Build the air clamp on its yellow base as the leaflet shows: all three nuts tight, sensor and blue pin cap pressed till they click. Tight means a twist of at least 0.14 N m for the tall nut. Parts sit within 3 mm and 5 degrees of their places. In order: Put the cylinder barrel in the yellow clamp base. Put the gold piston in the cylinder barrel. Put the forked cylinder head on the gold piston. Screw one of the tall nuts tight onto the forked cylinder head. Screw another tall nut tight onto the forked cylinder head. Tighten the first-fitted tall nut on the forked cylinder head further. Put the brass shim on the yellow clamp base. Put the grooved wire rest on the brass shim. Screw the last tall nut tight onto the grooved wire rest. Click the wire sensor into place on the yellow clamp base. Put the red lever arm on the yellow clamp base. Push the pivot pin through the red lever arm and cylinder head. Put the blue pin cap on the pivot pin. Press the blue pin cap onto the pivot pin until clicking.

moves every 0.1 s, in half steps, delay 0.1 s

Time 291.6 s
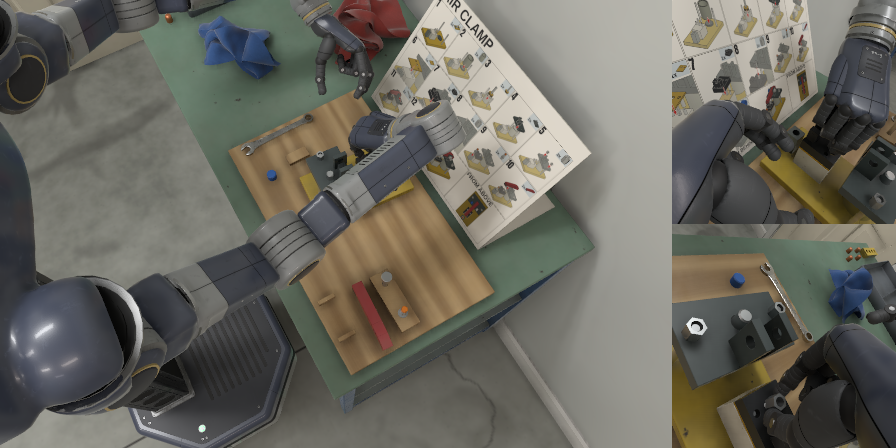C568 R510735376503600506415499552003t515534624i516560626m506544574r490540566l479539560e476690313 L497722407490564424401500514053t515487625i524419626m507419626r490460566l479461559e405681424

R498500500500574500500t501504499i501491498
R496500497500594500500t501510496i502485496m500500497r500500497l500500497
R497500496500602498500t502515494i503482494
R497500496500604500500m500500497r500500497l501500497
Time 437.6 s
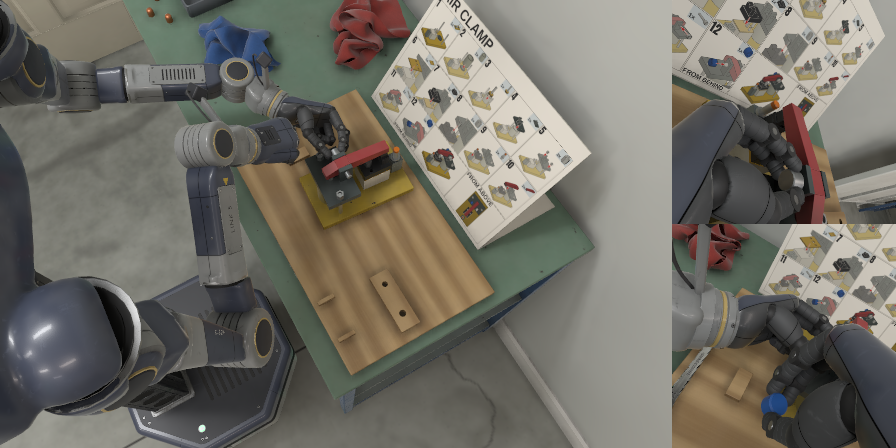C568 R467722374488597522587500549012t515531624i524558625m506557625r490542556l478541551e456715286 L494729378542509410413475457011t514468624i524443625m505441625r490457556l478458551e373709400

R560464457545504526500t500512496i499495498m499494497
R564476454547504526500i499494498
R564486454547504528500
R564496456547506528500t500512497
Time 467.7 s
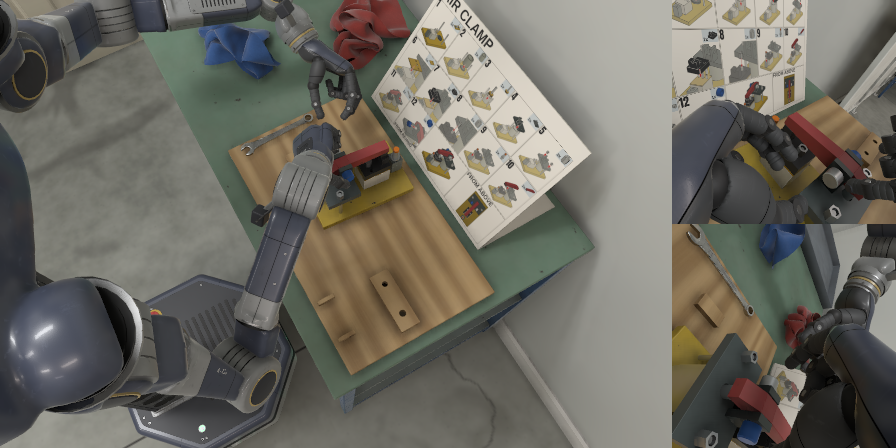C568 R493719365548585522458500591055t515499625i515594625m506543574r490540566l479539560e458716272 L493724394499549413400496499030t515475624i524431626m507431625r490459566l479461559e392690422

R513450419 L486522470462456511500
R517454415 L488520468464460509500
R519460418 L492518469468464510500
R516468436 L496514471477472507500
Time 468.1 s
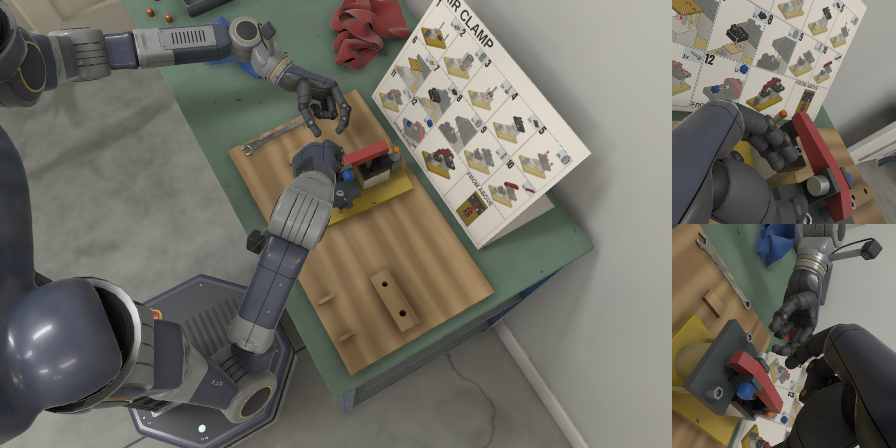C568 R495708350548585523458499591055t515499625i515594625m506543574r490540566l479539560e457717269 L491727388527524407406483469030t515475624i524431626m507431625r490459566l479461559e377702410

R512478455 L499508474485482504500
R505486474 L500504484492492503500
L499502494
hold
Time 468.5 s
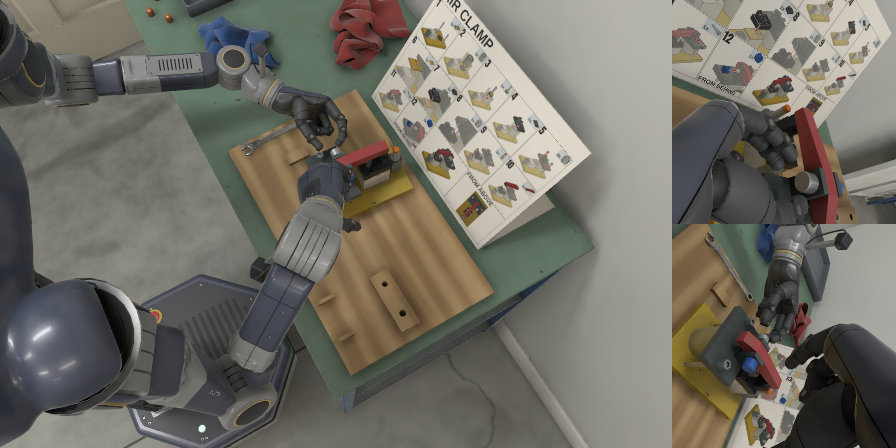C568 R497703339548585523458499591055t515499625i515594625m506543574r490540566l479539560e457716267 L491729383540513409413474458030t515475624i524431626m507431625r490459566l479461559e371707402

hold
hold
hold
L504498488e503498506
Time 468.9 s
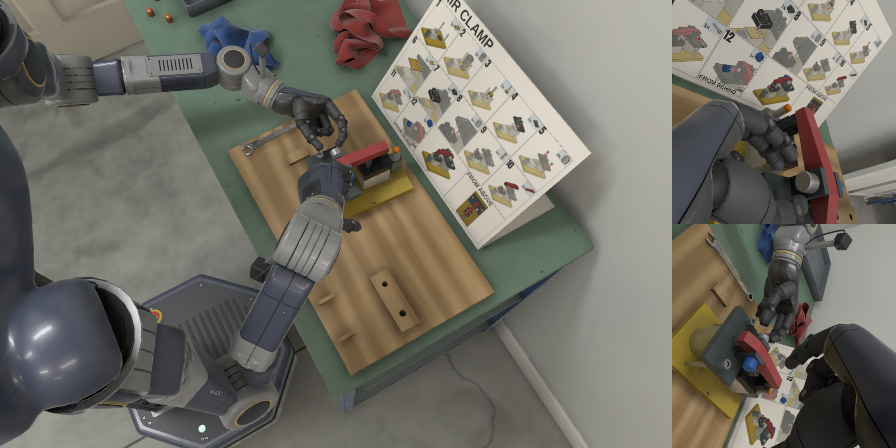C568 R497703339548585522458500591055t515499625i515594625m506543574r490540566l479539560e458716267 L491729383540513409413474458030t515475624i524431626m507431625r490459566l479461559e371707402

L507498479e505498505
L509498475502500498500
L509498477
L504498484
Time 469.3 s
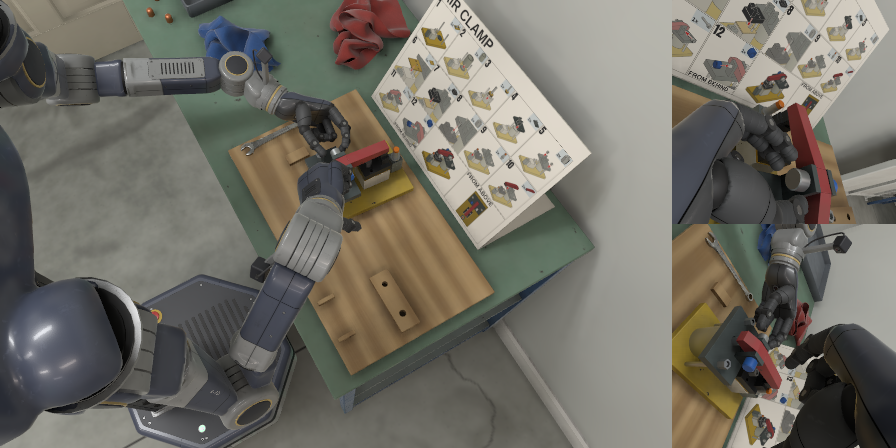C568 R497703339548585522458500591055t515499625i515594625m506543574r490540566l479539560e458716267 L493729379540513409413475458030t515475624i524431626m507431625r490459566l479461559e372707403

hold
hold
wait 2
Lt500495500i500505500m500504500
Li500506500m500505500
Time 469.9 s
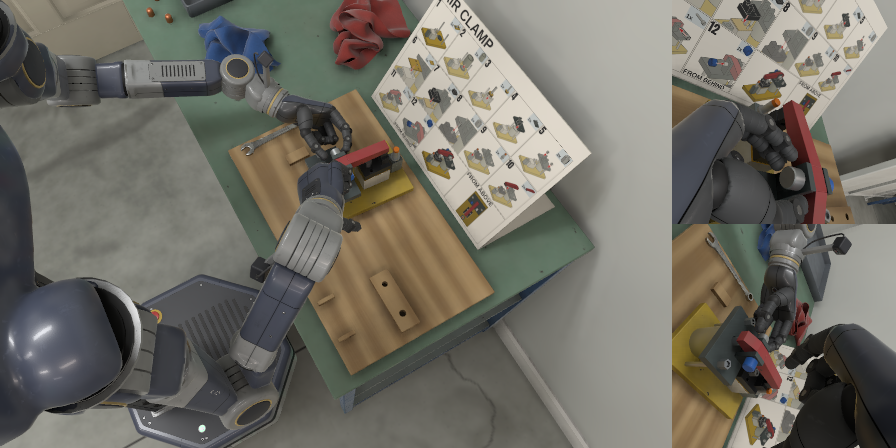C568 R497703339548585522458500591055t515499625i515594625m506543574r490540566l479539560e458716267 L493729377540513409413475458030t515475624i524431626m507431625r490459566l479461559e373708402

Lt500495500i500506500
Lt500495500i500506500m500505500
Lt500496500i500506500m500505500
Lt500495500i500506500m500505500
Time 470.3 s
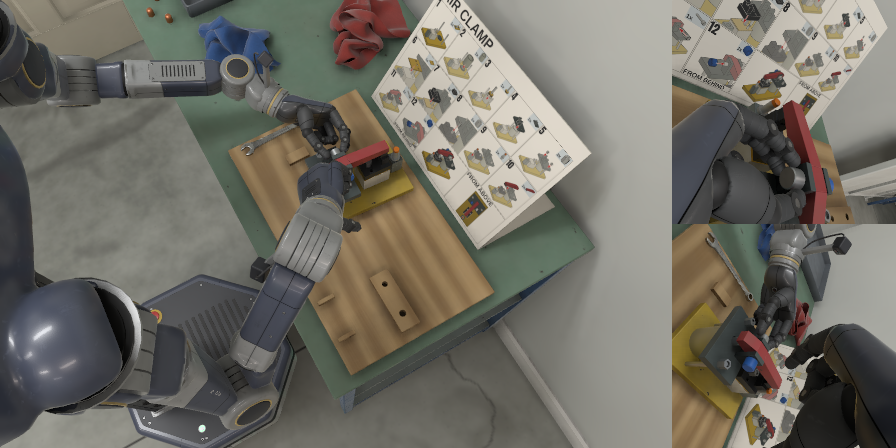C568 R497703339548585522458500591055t515499625i515594625m506543574r490540566l479539560e458716267 L493729377540513409413475458017t515469625i524438626m507437625r490459566l479461559e373708402

Lt500498499i499502499m499501499
Lt501490497i499505498m499503498r500500499l500500499
Lt502482494i498508497m499507497r500500497l501500497
Lt502478492i498511496m500509496
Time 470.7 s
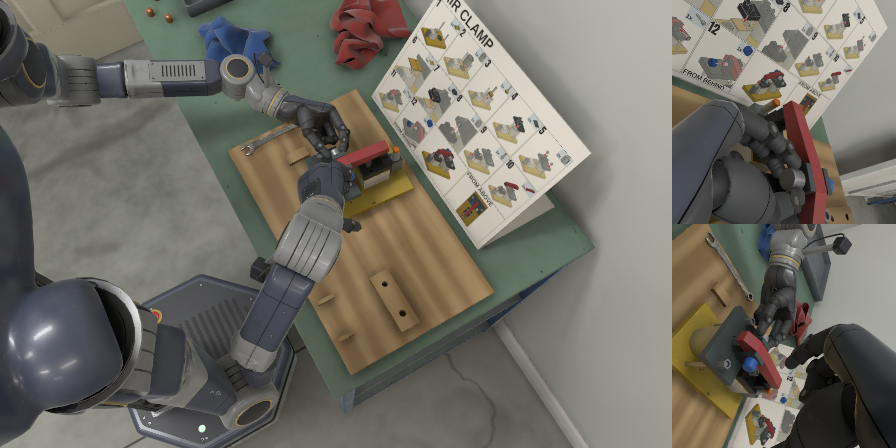C568 R497703339548585522458500591055t515499625i515594625m506543574r490540566l479539560e458716267 L493729377540513409413475458014t515468624i524440626m506439625r490459566l479461559e373708402

Lt502480493m500509496r500500497
Lt502480493i498512496m500510496r500500497l501500497
hold
Lr500500497
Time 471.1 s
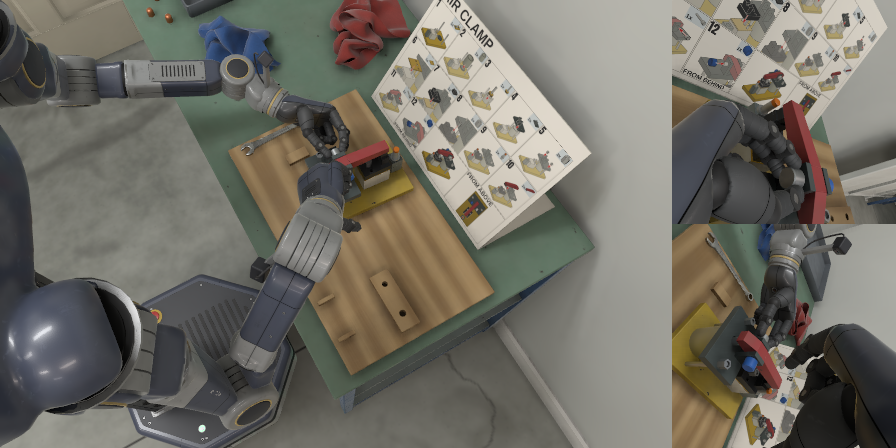C568 R497703339548585522458500591055t515499625i515594625m506543574r490540566l479539560e458716267 L493729377540513409413475458012t515466624i524440625m507439625r490460562l479461555e373708402

Lr500499497l500500498
L498498500
L496498501
L495498505r500499498l500499499
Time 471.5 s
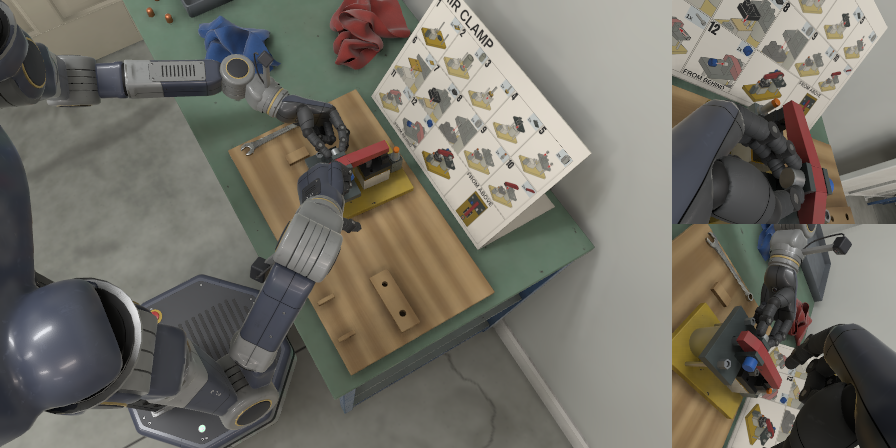C568 R497703339548585522458500591055t515499625i515594625m506543574r490540566l479539560e458716267 L493729377540513409413475458012t515467624i524441626m507439625r490459559l479461553e373708402

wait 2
Lr499499498l500499499
hold
Lt501485495i498509497m499508497r500499499
Lt500495499i499503499m500503499r500500501
Lt500501500i500499500m500499500r501501501l500501501
Lt500502500i500498500m500498500
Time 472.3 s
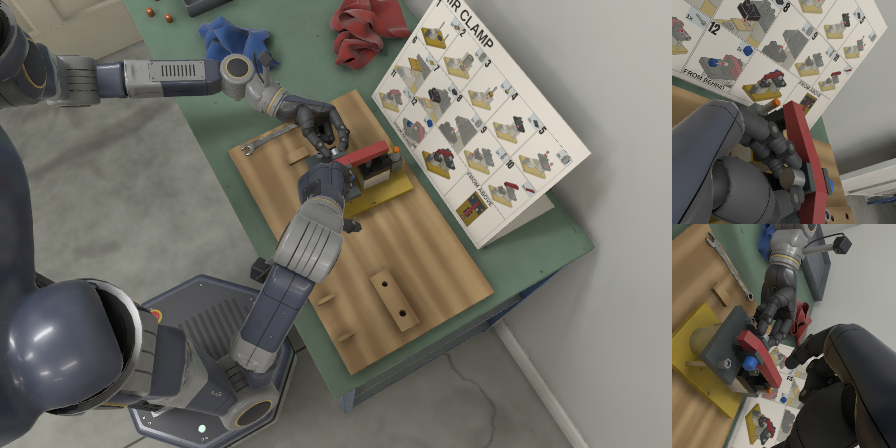C568 R497703339548585522458500591055t515499625i515594625m506543574r490540566l479539560e458716267 L493729378540513409413475458012t515467624i524440626m506439625r490457556l478459551e373708402

Lt500503500i500497500m500497500
Lt500504500i500496500m500496500
Lt500508500i500491500m500492500r500502502l501501502
Lm500494500r499501506l501501505
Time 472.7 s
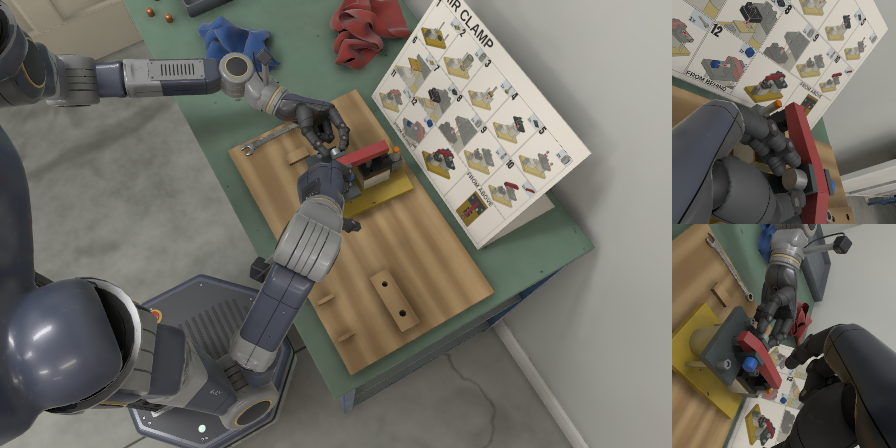C568 R497703339548585522458500591055t515499625i515594625m506543574r490540566l479539560e458716267 L493729378540513409413475458019t515470625i524437626m507436626r491458557l478460552e372707402

hold
Li499499500r500500504
Lr500500502l500500502
Lr500500502l500500502
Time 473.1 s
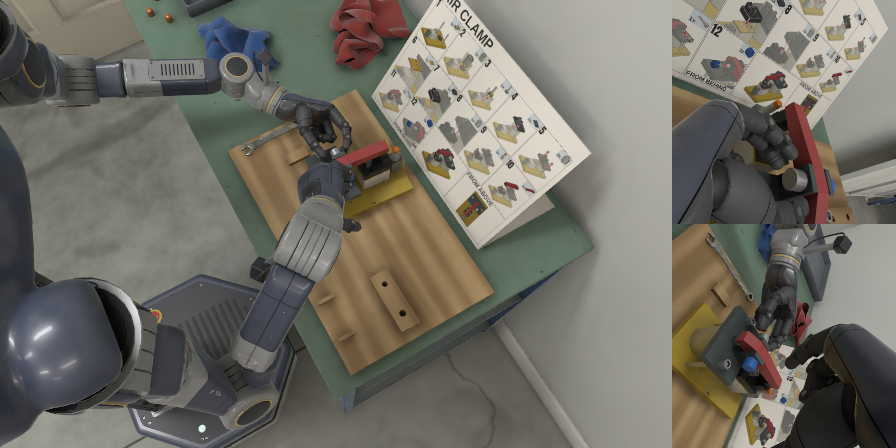C568 R497703339548585522458500591055t515499625i515594625m506543574r490540566l479539560e458716267 L493729378540513409413475458032t514477624i524430626m507430626r490460563l479461557e372707402

Lr500500502
Lr500500502
Ll500500501
hold
L498500502
L490500513
L482498528
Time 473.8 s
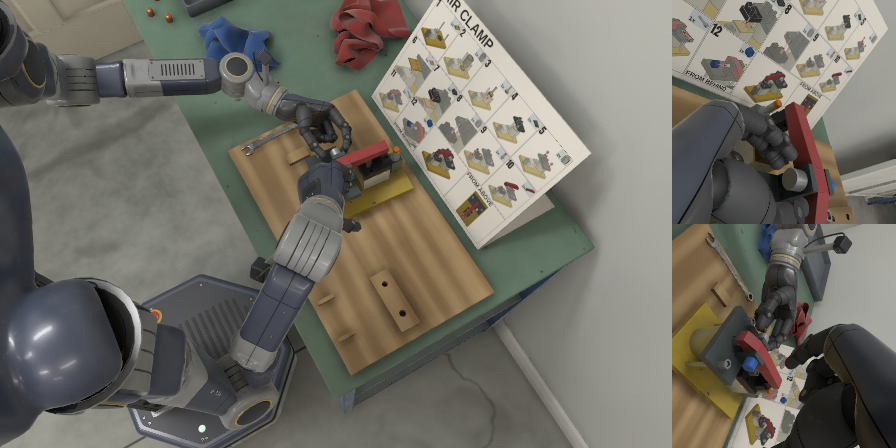C568 R497703339548585522458500591055t515499625i515594625m506543574r490540566l479539560e458716267 L493729379540513409413475458032t514477624i523430626m507430626r490460566l478461559e372707402

L477494539
L469488540e480488514
L453466536
L438442528
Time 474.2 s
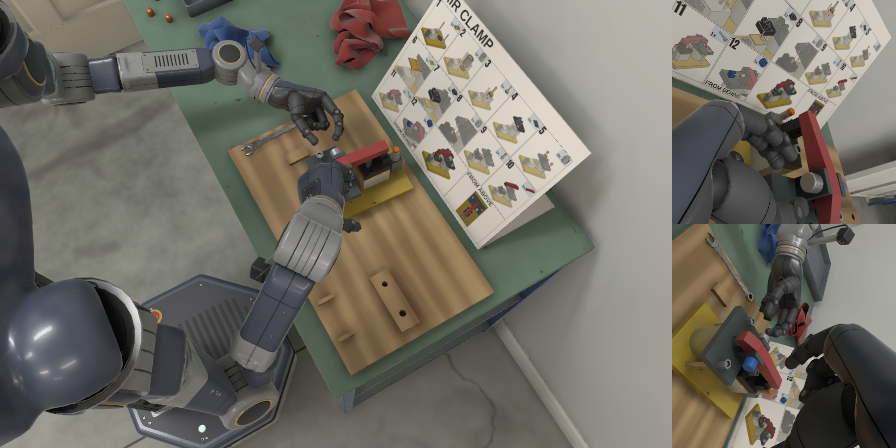C568 R497703339548585522458500591055t515499625i515594625m506543574r490540566l479539560e458716267 L488728387540513409413475458032t514477624i523430626m507430626r490460566l478461559e369706404

R498498498 L431430519
L434428510e439468506
L449444505
L467464504
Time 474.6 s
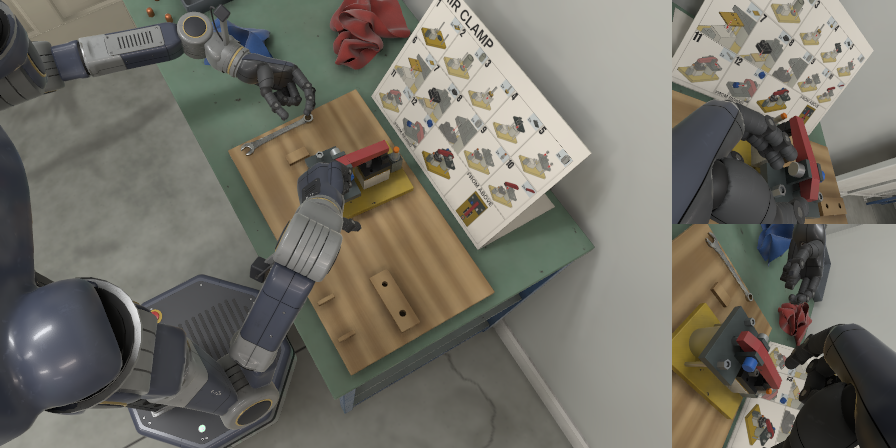C568 R497703339548585522458500591055t515499625i515594625m506543574r490540566l479539560e458716267 L474714392541514410413476457032t514477624i523430626m507430626r490460566l478461559e355700405

L484482500
hold
L498498498
hold
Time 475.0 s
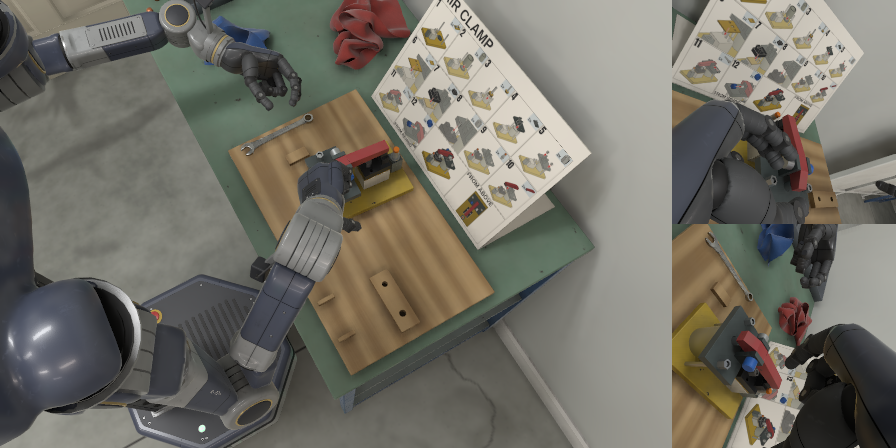C568 R497703339548585522458500591055t515499625i515594625m506543574r490540566l479539560e458716267 L470709393540513410413475457032t514477624i523430626m507430626r490460566l478461559e351698405

hold
hold
hold
hold
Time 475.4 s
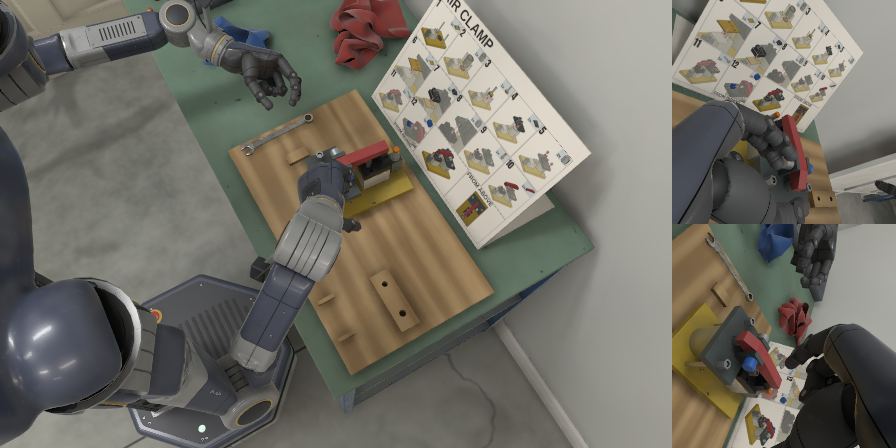C568 R497703339548585522458500591055t515499625i515594625m506543574r490540566l479539560e458716267 L470709393540513409413475458032t514477624i523430626m507430626r490460566l478461559e351698405

hold
hold
hold
hold
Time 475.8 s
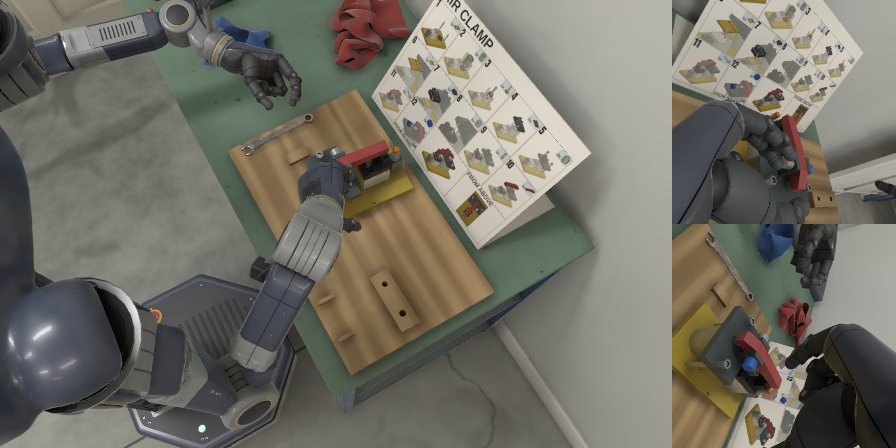C568 R497703339548585522458500591055t515499625i515594625m506543574r490540566l479539560e458716267 L470709393540513409413475458032t514477624i523430626m507430626r490460566l478461559e351698405

done
